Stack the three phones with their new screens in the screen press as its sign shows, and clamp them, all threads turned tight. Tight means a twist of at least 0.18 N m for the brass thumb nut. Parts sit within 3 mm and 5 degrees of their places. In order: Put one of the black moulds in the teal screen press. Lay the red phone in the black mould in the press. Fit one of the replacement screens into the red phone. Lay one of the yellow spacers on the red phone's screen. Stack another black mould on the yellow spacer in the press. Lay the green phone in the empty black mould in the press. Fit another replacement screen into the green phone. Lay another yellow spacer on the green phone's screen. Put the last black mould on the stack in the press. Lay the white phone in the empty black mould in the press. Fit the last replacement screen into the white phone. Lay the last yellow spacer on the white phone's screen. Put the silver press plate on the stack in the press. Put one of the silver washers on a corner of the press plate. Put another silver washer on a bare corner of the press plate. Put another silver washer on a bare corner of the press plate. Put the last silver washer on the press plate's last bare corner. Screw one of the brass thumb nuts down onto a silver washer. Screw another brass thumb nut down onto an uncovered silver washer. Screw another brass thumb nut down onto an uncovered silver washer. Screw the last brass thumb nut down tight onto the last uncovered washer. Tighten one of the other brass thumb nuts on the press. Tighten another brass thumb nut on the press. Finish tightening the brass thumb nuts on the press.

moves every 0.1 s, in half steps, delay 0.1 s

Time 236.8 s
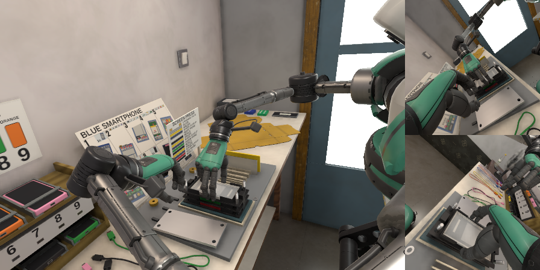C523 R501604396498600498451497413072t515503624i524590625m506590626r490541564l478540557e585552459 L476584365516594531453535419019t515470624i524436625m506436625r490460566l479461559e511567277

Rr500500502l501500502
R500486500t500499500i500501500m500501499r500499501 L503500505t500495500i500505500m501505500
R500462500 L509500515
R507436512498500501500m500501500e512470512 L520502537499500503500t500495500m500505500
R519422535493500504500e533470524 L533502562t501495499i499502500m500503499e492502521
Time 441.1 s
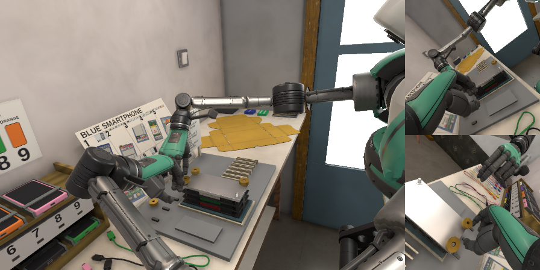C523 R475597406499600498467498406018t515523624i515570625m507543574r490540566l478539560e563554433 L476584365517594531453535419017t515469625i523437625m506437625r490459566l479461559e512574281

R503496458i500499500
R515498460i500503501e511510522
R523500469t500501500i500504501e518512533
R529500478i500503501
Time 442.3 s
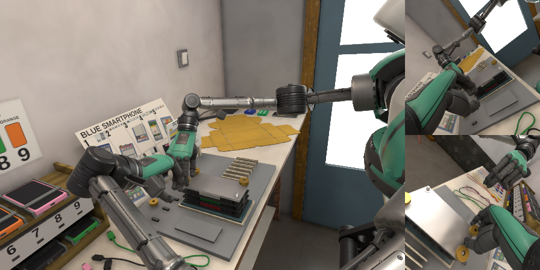C523 R481597404499600498468498405019t516525624i516575626m507543574r490540566l478539560e568557440 L476584365516594531453535419017t515469625i523437625m506437625r490459566l479461559e512574281

R468500524
R472500512i500489498
R480500491i501489498
R492498467i501492499
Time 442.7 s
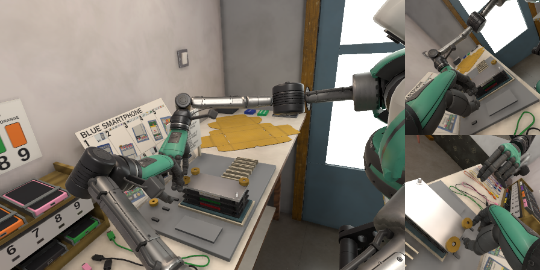C523 R475597406499600499467498406018t515524624i515571625m507543574r490540566l478539560e563554433 L476584365517594531453535419017t515469625i523437625m506437625r490459566l479461559e512574281

R502496457i500499500
R513498459i500503501
R523500472
R530500477t502503500e523512538
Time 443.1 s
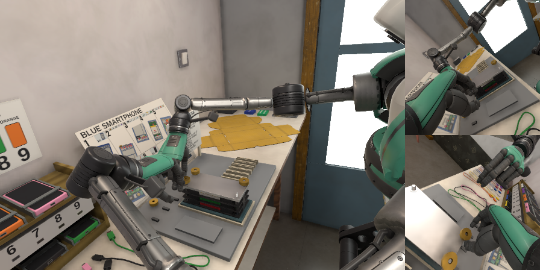C523 R476597400499600499467499406022t512519624i515568625m507543574r490540566l478539560e563555432 L476584365517594531453535419017t515469625i523437625m506437625r490459566l479461559e512574281

R533500477t505507500
R529500487t505510500
R523500507t503512499
R511500529t501508499
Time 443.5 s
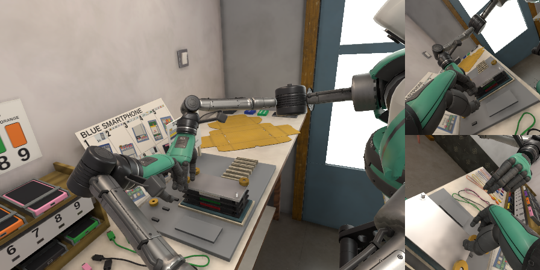C523 R482597397499600499467499405019t516523625i515570625m507543574r490540566l478539560e567557439 L476584365517594531453535419017t515469625i523437625m506437625r490459566l479461559e512574281

R498502543t499501500
R486502542t499497500
R478500530
R479500520
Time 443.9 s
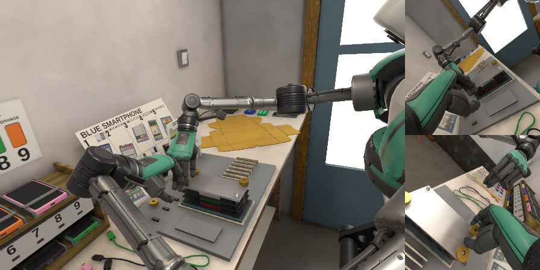C523 R481597404499600498468498405019t516526624i516575626m507543574r490540566l478539560e568557440 L476584365516594531453535419017t515469625i523437625m506437625r490459566l479461559e512574281

R488500514t499498500i499492499
Ri500490499
Ri500488498
R501500506i502487498
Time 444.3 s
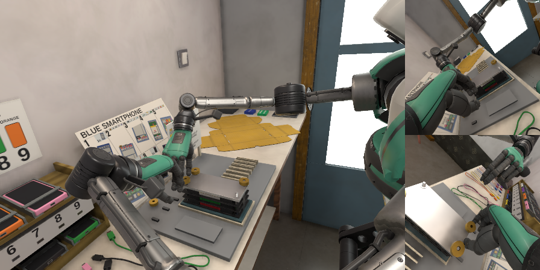C523 R478597405499600498468498405022t515524624i514578626m507543574r490540566l478539560e566556437 L476584365517594531453535419017t515469625i523437625m506437625r490459566l479461559e512574281

Ri502485498
Ri502484498
Ri502483497
Ri503482497
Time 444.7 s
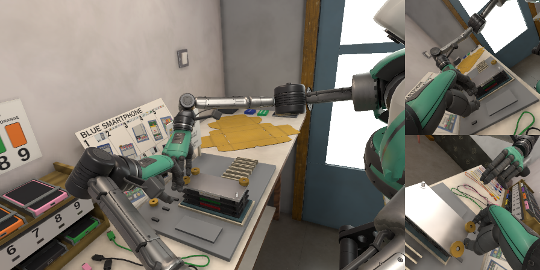C523 R478597405499600499467498405021t515524624i514576626m507543574r490540566l478539560e566556437 L476584365517594531453535419017t515469625i523437625m506437625r490459566l479461559e512574281

Ri503482497
R502500511i503481496
R492500517i503480496
R483500518i503479496
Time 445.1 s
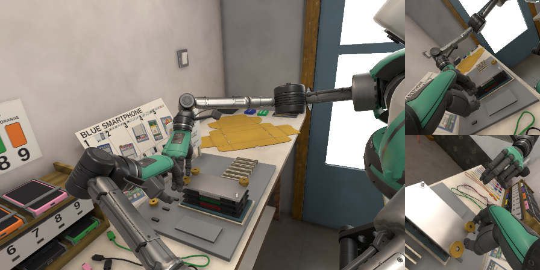C523 R478597405499600499467498405020t515524624i514575626m507543574r490540566l478539560e566556437 L476584365517594531453535419017t515469625i523437625m506437625r490459566l479461559e512574281

R481500500i503479496
R489498478
R500496462i502493498
R512496458i501500500
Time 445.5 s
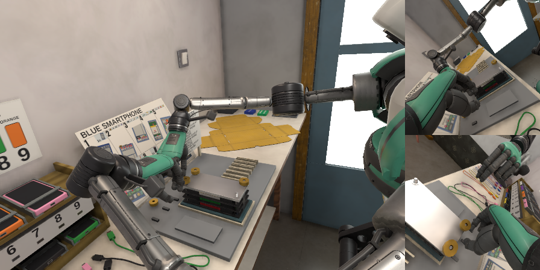C523 R474597405499600499467499406011t515524624i516556622m507543574r490540566l478539560e562553431 L476584365517594531453535419017t515469625i523437625m506437625r490459566l479461559e512574281

R523498460i500504501
R530498472i499506501
R534498475i498509502e523512538
R532498480t506509500i498510502e521508534
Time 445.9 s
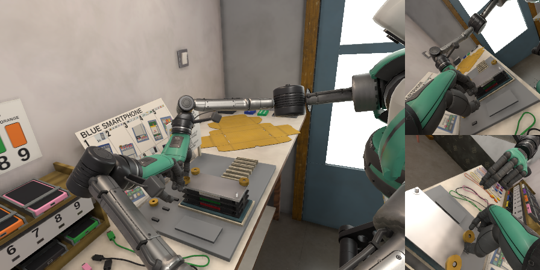C523 R478597398499600499467499406021t511515625i517560623m507543574r490540566l478539560e565556434 L476584365517594531453535419017t515469625i523437625m506437625r490459566l479461559e512574281

R525500499t505511500i499508502
R515500521t503510499
R504502537t501503499
R492500540t499498500
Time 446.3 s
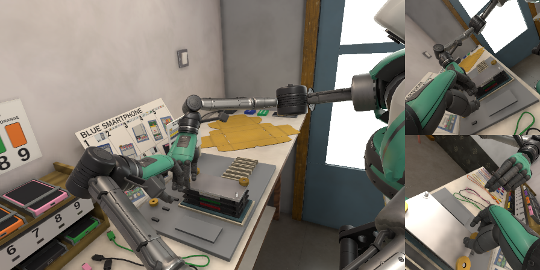C523 R483597399499600499467499405015t517527624i515569626m507543575r490540566l478539560e568557440 L476584365517594531453535419017t515469625i523437625m506437625r490459566l479461559e512574281

R481500535
R473498526
R468500524t498498500
R468500520i500491498
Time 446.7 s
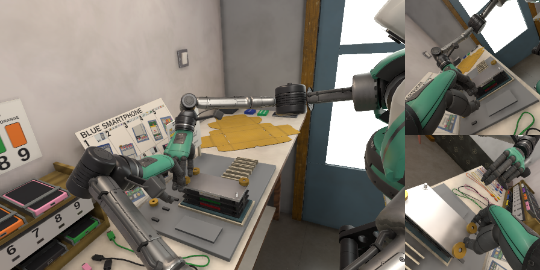C523 R479597405499600499468498405021t516525624i515578626m507543575r490540566l478539560e566556438 L476584365516594531453535419017t515469625i523437625m506437625r490459566l479461559e512574281

R477500500t499499500i500489498
R486500478i500491498
R499498461i500497500
R509498457i500501501
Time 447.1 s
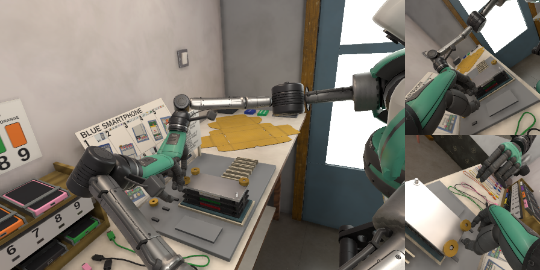C523 R474597404499600499467498406017t515523624i515567624m507543574r490540566l478539560e562553431 L476584365517594531453535419017t515469625i523437625m506437625r490459566l479461559e512574281

R519498465i500503501
R527500474
R533500477t504506500e523512538
R532498480t506510499
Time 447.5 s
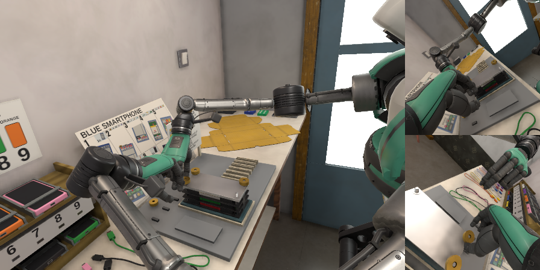C523 R478597398499600499467499406026t511515625i515570625m507543574r490540566l478539560e565556434 L476584366517594531453535419017t515469625i523437625m506437625r490459566l479461559e512574281

R525498499t505512499
R515500521t503510499
R503502540t500502500
R491502543t499498500
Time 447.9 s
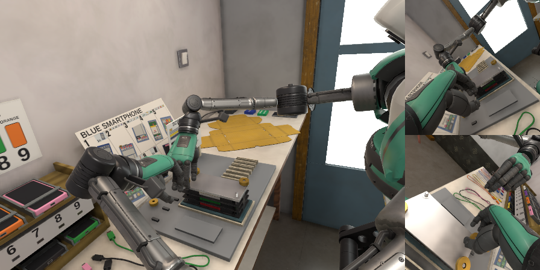C523 R483597399499600499467499405015t517527624i515570625m507543574r490540566l478539560e568557440 L476584365517594531453535419017t515469625i523437625m506437625r490459566l479461559e512574281

R481500535
R475498525t499497500
R468500524i500494499
R468500520t498498501i500490499
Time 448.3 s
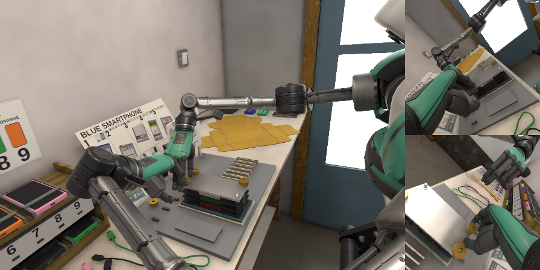C523 R479597405499600499468498405021t516525624i515578626m507543574r490540566l478539560e567556438 L476584365516594531453535419017t515469625i523437625m506437625r490459566l479461559e512574281

R477500500t499499500i501489498
R486498478i501491499
R499496461i500497500
R509496457i500502501
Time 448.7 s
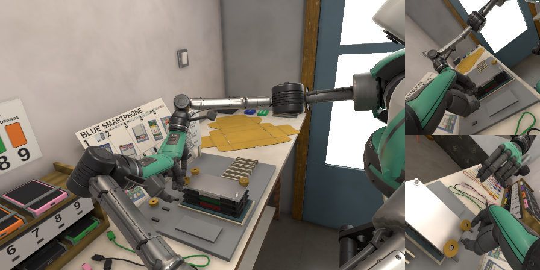C523 R474597404499600499467498406017t515523624i515567625m507543574r490540566l478539560e562553431 L476584365517594531453535419017t515469625i523437625m506437625r490459566l479461559e512574281

R519500465
R528500476t501502500
R533500477t504506500e523512538
R532500480t505510500
